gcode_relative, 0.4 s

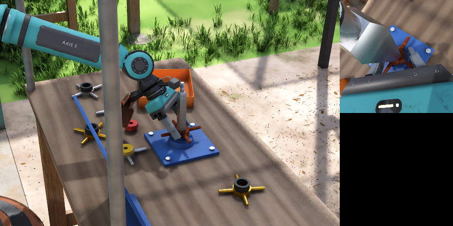R 681 -286 61, 42 -43 -80, -72 -70 0, 63. Camera 103 -1528 951, 34 78 -52, 92 -40 1

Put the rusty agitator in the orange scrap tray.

G91 G1 X0.4 Y0.3 Z-0.1 A0.0 B0.0 C0.0 S36.6
